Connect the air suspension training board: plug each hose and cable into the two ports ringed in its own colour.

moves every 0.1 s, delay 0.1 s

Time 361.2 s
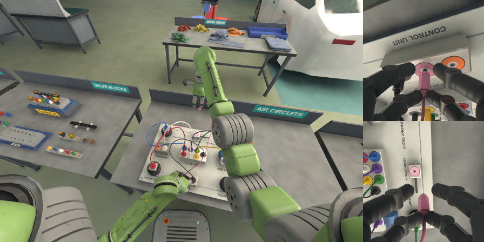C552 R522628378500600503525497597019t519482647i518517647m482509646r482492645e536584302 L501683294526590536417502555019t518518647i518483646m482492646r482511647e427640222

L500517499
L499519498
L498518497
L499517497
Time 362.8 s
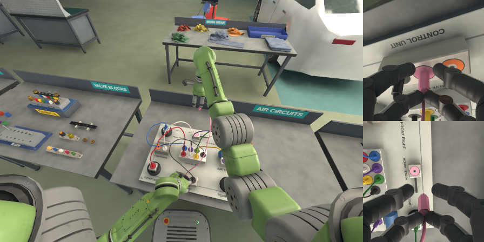C552 R522628377500600503524497597019t519482647i518517647m482509646r482492645e536584302 L501684294525590537417501555019t518518647i518483646m482493645r482508646e427640223

R499519496499499496500 L500499499m500485502r500513501
R498535494498498494500 L498495496m500494500r500506500
R497546493498497492500e491531497 L496488494m500500499r500501500e498498499
R496553492499497491500e494521498 L494477489m500502500r500498500e493498497
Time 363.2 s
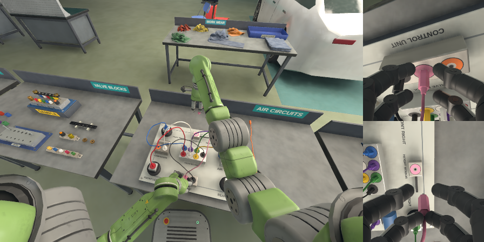C553 R522638376507600501522498598019t519482647i518517647m482509646r482492645e534588301 L500683293525590537417501555019t518518647i518483646m482480647r482520647e426640222

R497554491499497490500 L492468486501501500500m500502500
R497553491499496490500 L492464485
R497553492499496490500 L493465486
R497550493499497492500 L495471490500500500500
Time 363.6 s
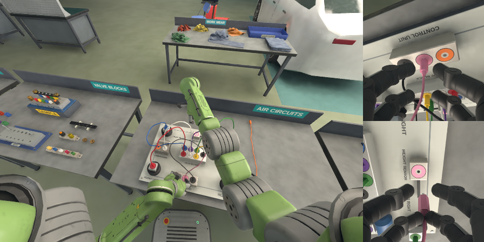C552 R521661373521598499517498599019t519482647i518517647m482509646r482492645e530598300 L497669288526589537417500556019t518518647i518483646m482482647r482518647e423637221

R498546494500498494500 L497479495
R499533497 L499489498
R501521498500499498500 L500496499
R501508499
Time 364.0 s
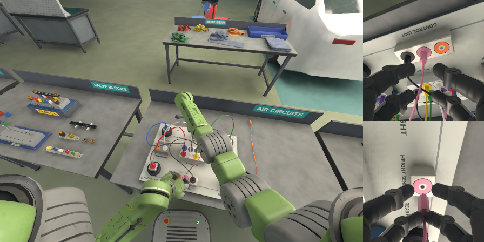C553 R520678371528596498514497599019t519482647i518517647m482509646r482492645e527605300 L496662286526589537417500556019t518518647i518483646m482482647r482518647e422635222

Re501515497
R500499498501500501500
hold
hold
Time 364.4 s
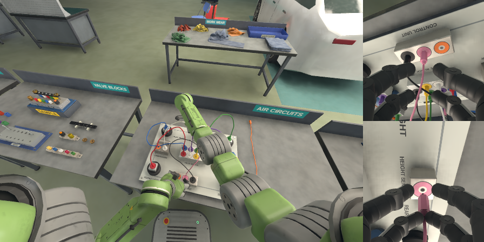C553 R520679371529596499514497599019t519482647i518517647m482509646r482492645e527608300 L496662286526589537417500556019t518518647i518483646m482482647r482518647e422635222

hold
hold
R501500500
L501500499
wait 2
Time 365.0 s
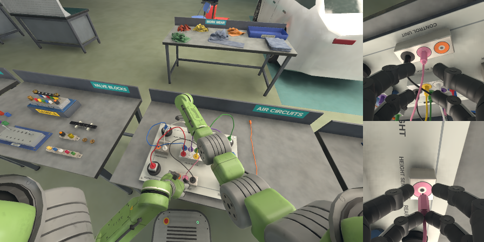C553 R520679372528596499514497599019t519482647i518517647m482509646r482492645e527608300 L496662287526589537417500556019t518518647i518483646m482482647r482518647e422635222

R500500499
R500502498
R500504498
R500506498
R500505499
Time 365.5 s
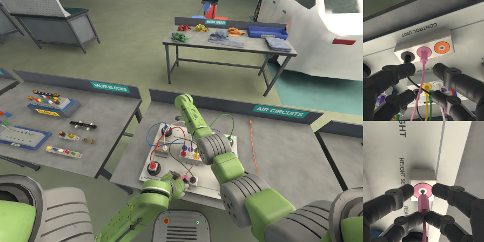C552 R520680371528596499514497599019t519482647i518517647m482509646r482492645e527608300 L496662287526589537417500556019t518518647i518483646m482482647r482518647e422635222

R500505499
R501505499501500500500
R501505498
hold
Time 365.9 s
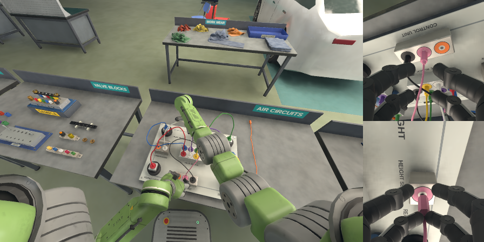C552 R520682372529596499514497599019t519482647i518517647m482509646r482492645e526608300 L496662287526589537417500556019t518518647i518483646m482482647r482518647e422636222

R501499499
hold
hold
hold
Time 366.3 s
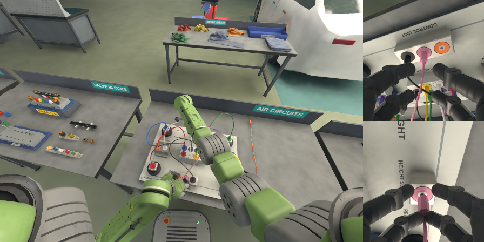C552 R520682372529596500513496599019t519482647i518517647m482509646r482492645e526608300 L496662287526589537417501556019t518518647i518483646m482482647r482518647e422636222

R501500498
hold
R502502498499500501500
R502506498497500502500
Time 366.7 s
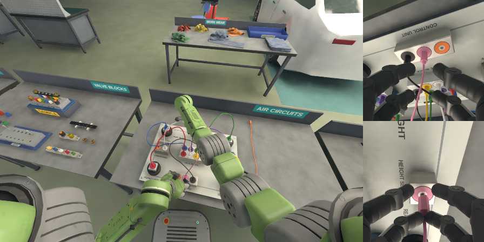C552 R520682372529596500514496599019t519482647i518517647m482509646r482492645e526609300 L496662287526589537417500556019t518518647i518483646m482482647r482518647e422636222

R503511497497500502500
R504517496
R504521494498500501500
R504520494r500509497
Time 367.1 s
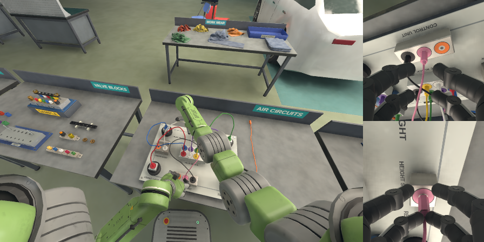C552 R520684372527596497513499599019t519482647i518517647m482509645r482493644e527608302 L496662287526589537417500556019t518518647i518483646m482482647r482518647e422636222

R505521494r500513496
Rr500517494
R505521494r500517495
Rr500516496
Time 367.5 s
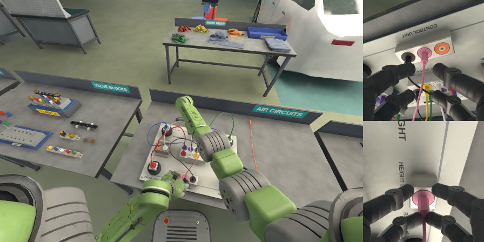C552 R520684373528596498513498599019t519482647i518517647m482509644r482492644e527608304 L496662287526589538417500556019t518518647i518483646m482482647r482518647e423636224

Rr500515497
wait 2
R504515495
R503508496
R502503497
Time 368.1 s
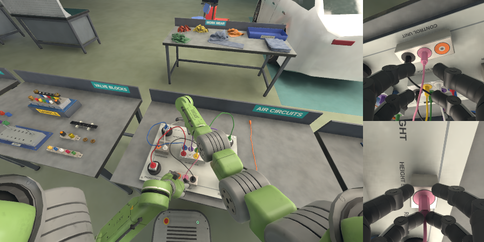C552 R520684372528596497513499599019t519482647i518517647m482510645r482493645e527607303 L496662287526589537417500556019t518518647i518483646m482482647r482518647e423636223

R502499498
R502498499m500479489r500507496
Rm500483491r500511492
Rm500486493r500513492
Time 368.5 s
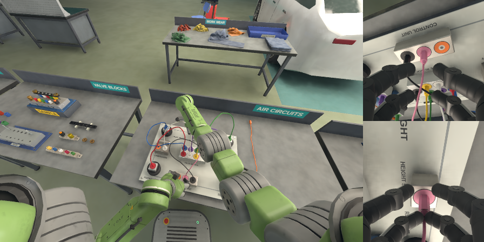C553 R520683371527596496514501599019t519482647i518517647m482508645r482492646e527607302 L496662287526589537417501556019t518518647i518483646m482482647r482518647e422636222

R501499498m500488494r500518489
Rm500489495r500523487
Rt500502500i500499500m500495497r500519490
Rt500501500i500500499m500512502r500489502
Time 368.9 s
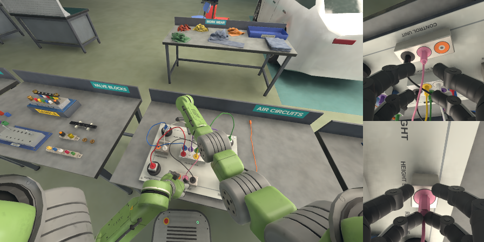C553 R520683371526596496513501599019t519482647i518517647m482508645r482492645e527607301 L496662286526589537417500556019t518518647i518483646m482482647r482518647e422635222

R501500499m500513502r500486502
R500494499500501500500t500499500i500501500m500512502r500483503 L503499497498499501500
R497484500500501501500m500504501r500493501 L507497494495496503500
R494470503501505505500m500499500r500500501 L512495488491493505500
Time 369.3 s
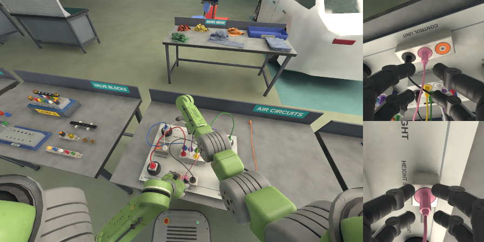C552 R520682371526596496514501599019t519483647i518517646m482521647r482480647e527607302 L496662286524590536416501555019t518518647i518483646m482482647r482518647e423636223

R494458505502510510500m500497500r500503500 L517496483488491507500
R496454508503514515500m500497500r500503500 L520498479486489508500
R498457509504517518500 L522502477486488508500
R503463510506519519500 L521505475486489507500
